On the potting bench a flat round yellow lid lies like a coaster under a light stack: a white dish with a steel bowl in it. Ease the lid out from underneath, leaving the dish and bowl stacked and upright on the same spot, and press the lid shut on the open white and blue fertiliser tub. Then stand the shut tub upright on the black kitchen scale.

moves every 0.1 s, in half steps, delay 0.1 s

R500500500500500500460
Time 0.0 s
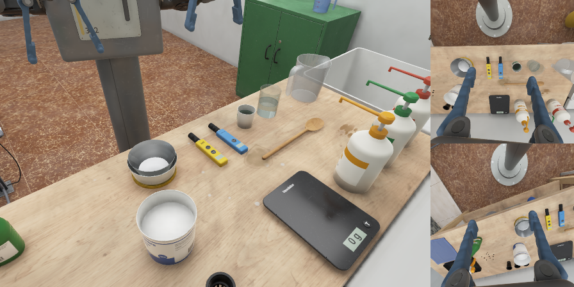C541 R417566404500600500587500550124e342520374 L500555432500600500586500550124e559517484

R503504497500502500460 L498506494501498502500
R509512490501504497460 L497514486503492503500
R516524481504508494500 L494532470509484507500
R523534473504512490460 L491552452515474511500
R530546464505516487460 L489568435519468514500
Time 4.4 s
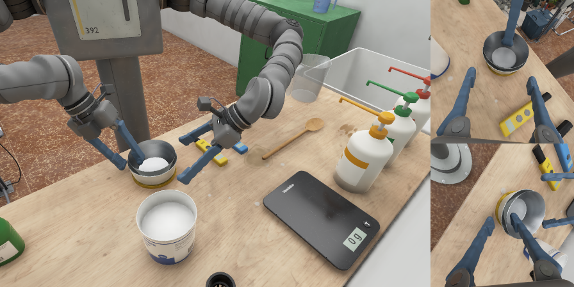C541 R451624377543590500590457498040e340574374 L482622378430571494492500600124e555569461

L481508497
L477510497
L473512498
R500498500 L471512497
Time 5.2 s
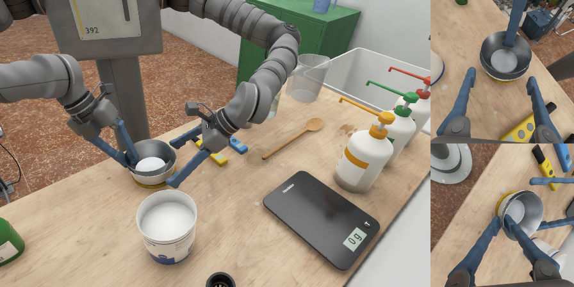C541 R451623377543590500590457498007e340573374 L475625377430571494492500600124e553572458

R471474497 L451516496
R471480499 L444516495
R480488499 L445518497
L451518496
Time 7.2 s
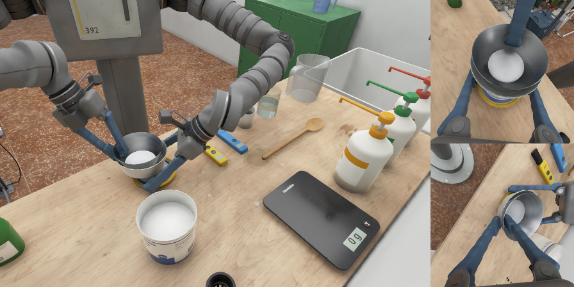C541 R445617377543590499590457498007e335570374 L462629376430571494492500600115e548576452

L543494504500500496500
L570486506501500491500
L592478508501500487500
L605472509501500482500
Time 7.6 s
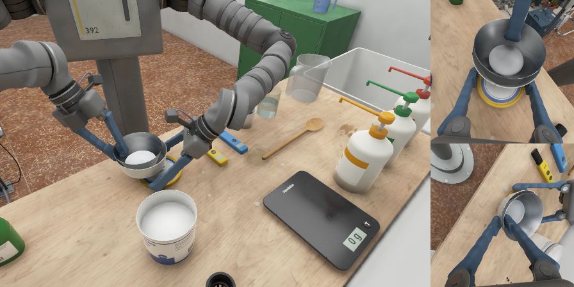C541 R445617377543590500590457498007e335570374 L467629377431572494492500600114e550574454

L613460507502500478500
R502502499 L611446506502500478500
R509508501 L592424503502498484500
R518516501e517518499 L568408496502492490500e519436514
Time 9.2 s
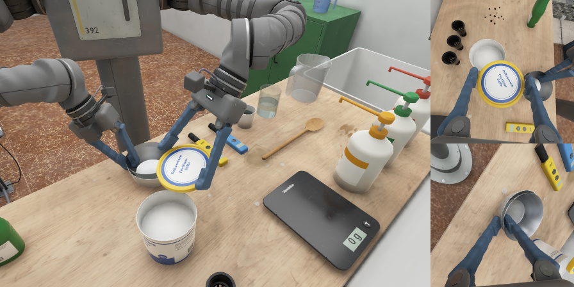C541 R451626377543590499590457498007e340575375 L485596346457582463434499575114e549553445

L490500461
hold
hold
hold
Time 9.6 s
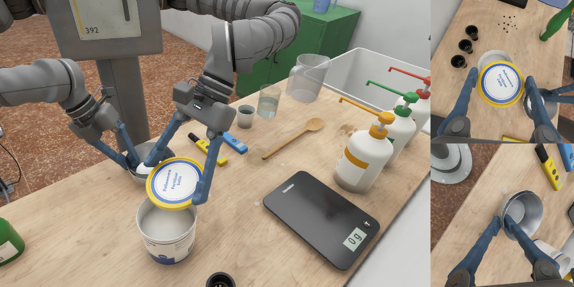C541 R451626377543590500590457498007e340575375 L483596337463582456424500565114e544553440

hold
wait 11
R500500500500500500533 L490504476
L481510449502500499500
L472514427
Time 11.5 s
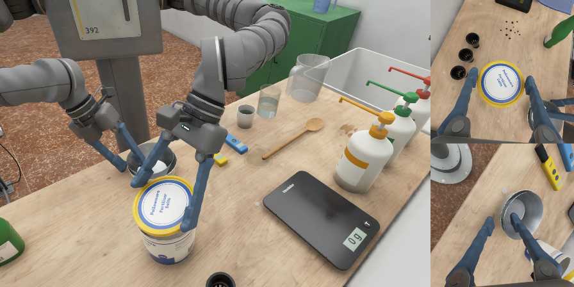C541 R451626377543590499590457498040e340575375 L479598325463582458424499565114e535553430

R483458501 L502520499
R468434500 L504512505
R455418501 L508506510
R436416503 L509502511
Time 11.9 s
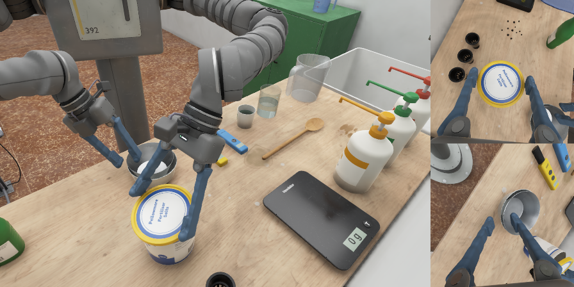C541 R448620377543590499590457498040e338572374 L479602324463582457424500565114e534555429

R424422503500500500500 L509502511
R425440503 L508504508494500507500
R441458503 L507508506486500512500
R464476502 L504512505479500517500
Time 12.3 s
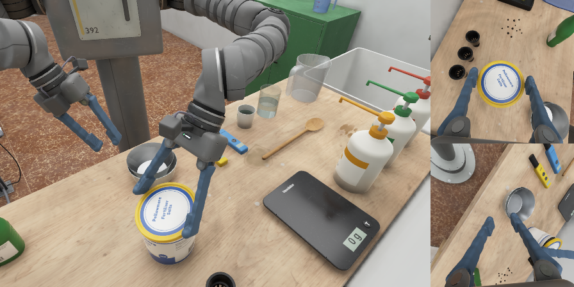C541 R437607377543590499590457498040e327564376 L480602326462582456424500565114e536556431

L504516505478500520500
L502518504
L501524502
L501528502
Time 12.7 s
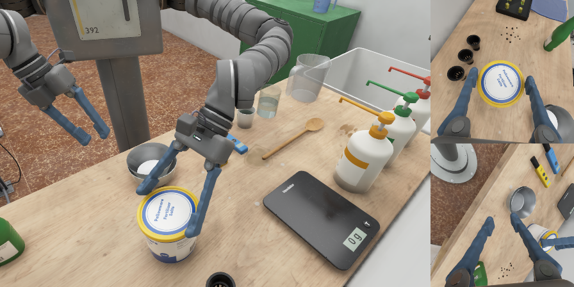C541 R433604377543590499590457498040e323562377 L481604326455572447424500565114e541564438

L501536502500500500500
L501540502
L500544500
hold
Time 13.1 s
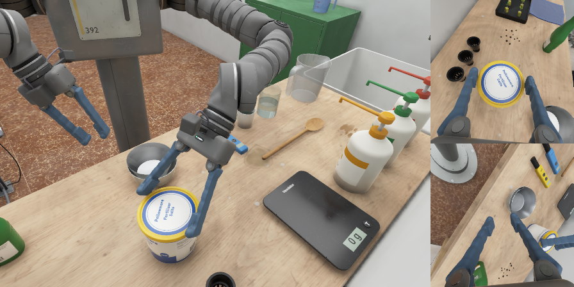C541 R433604378543590499590457498040e323562377 L481604326454570446424500565114e542565439

hold
hold
hold
R501502497
R502502495
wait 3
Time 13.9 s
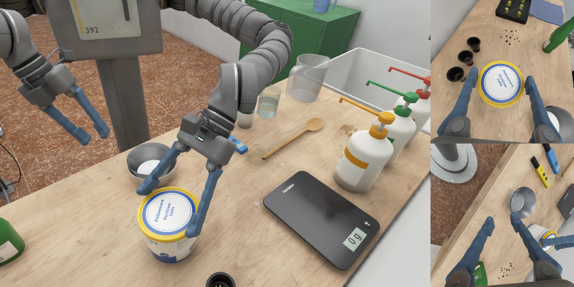C541 R433604377543590499590457498040e323562377 L481604326454570446424500565114e542565439

hold
R501502497 L501532502
L501518502
L503492503504498498500
L510464504504496498500
L536438509502488499500
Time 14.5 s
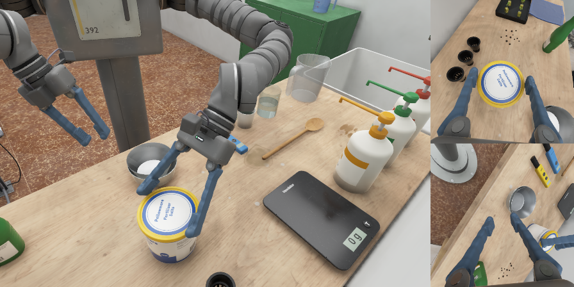C541 R433604377543590499590457498040e323562377 L481604326454570446424500565114e542565439

R500500500 L562420513500480500500
L595436521499470498500
L617458527500464500500
L631478530500460500500
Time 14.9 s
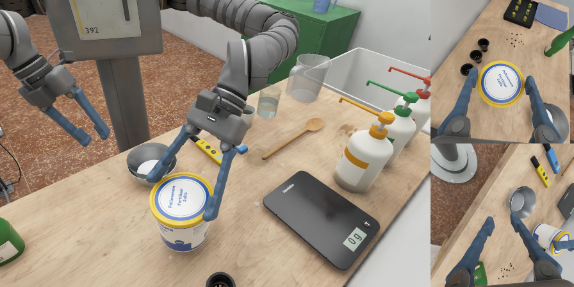C541 R433604377543590499590457498040e323563377 L489594328460571442418500557114e546559443

L639490532500460500500
L641496533500458500500
L642498535500458500500
L641496537500458500500
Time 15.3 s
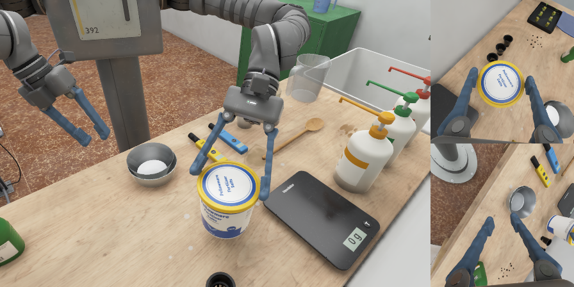C541 R433604377543590499590457498040e323563377 L511591334474571435407500537114e554557455

L643494536500458500500
L642494535500458500500
L642494535500458500500
L635500533500462500500
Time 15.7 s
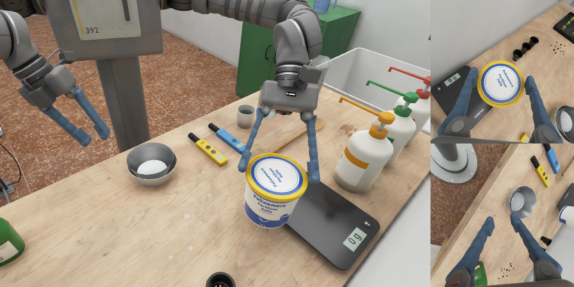C541 R433604377543590499590457498040e323563377 L534591340490571430401500514114e559556466

L624508533500468500500
L602524527499476498500
L580538521
L551542514
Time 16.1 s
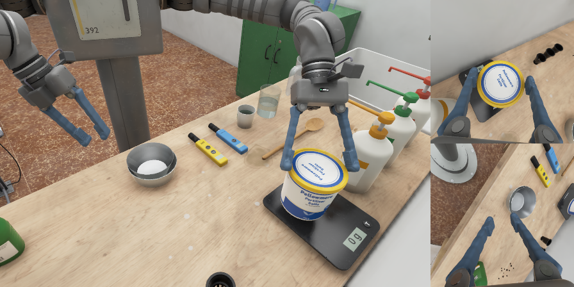C541 R433604377543590499590457498040e323563377 L555592345503571429400499495114e562556473

L530540509
L512528504
L504520500
hold
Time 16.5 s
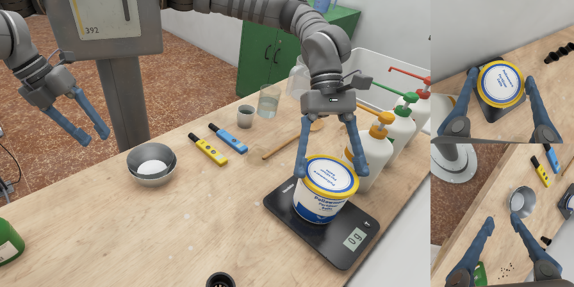C541 R433604377543590499590457498040e323563377 L562598347506571429400500492114e562558476

L500504500
hold
hold
L500504500500500500510
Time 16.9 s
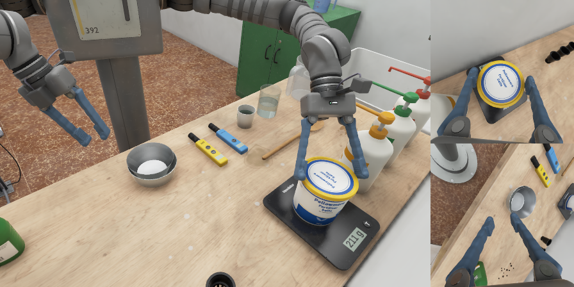C541 R433604377543590499590457498040e323563377 L562599347506571429400500492114e562559476

hold
hold
hold
hold
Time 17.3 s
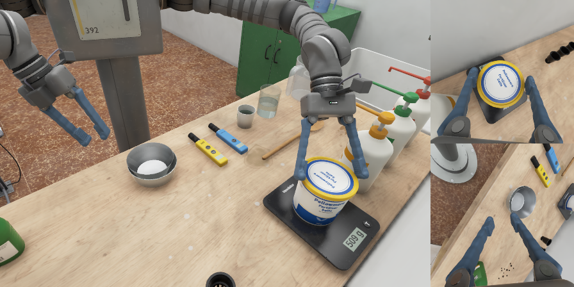C541 R433604377543590499590457498040e323563377 L562599347506571429400500492114e562559476

hold
L498494505
L497488514
L498474531
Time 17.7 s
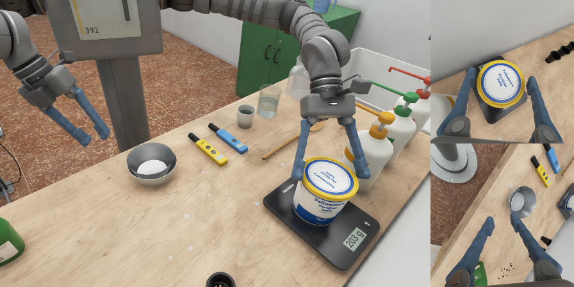C541 R433604377543590499590457498040e323563377 L562600347506571429400500492124e562559476

L496458554
L496444573
L494436589
L493440587
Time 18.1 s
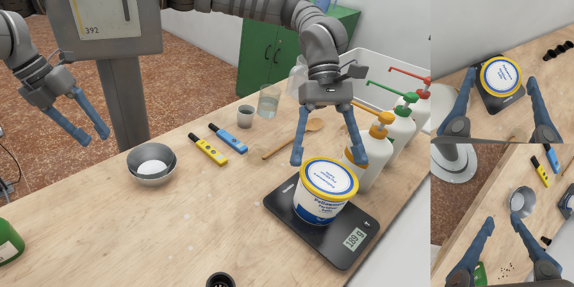C541 R433604377543590499590457498040e323563377 L561594354506570429400500492124e564556483

L494452574
L496468549
L498484527
hold
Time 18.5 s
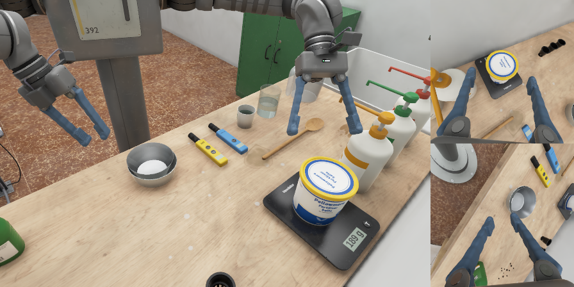C541 R433604377543590499590457498040e323563377 L560586366506570429400500492124e566553495

hold
hold
hold
hold
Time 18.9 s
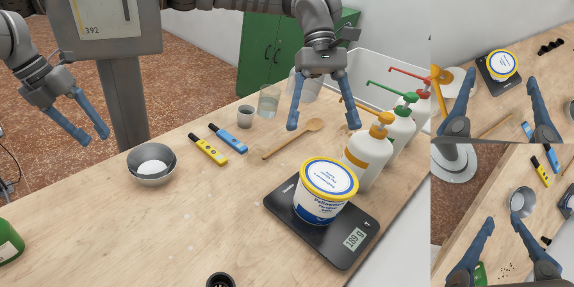C541 R433604377543590499590457498040e323563377 L560585368506570429400500492124e566552496

hold
hold
hold
hold
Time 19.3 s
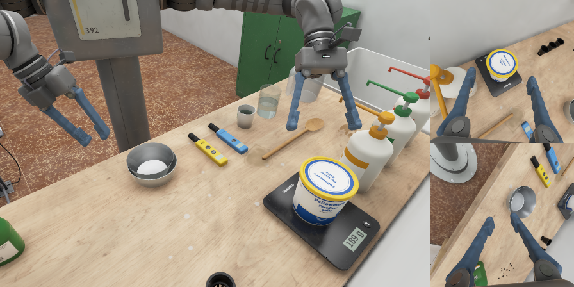C541 R433604377543590499590457498040e323563377 L560585368506571429400500492124e566552496

hold
hold
hold
hold
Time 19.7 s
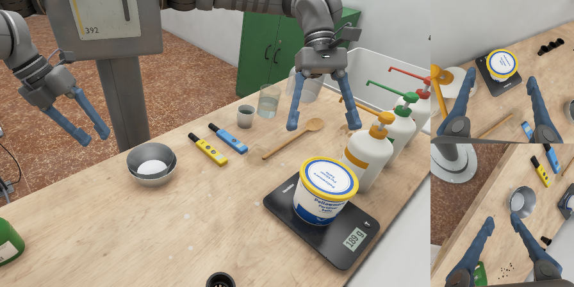C541 R433604377543590499590457498040e323563377 L560585368506571429400500492124e566552496

done
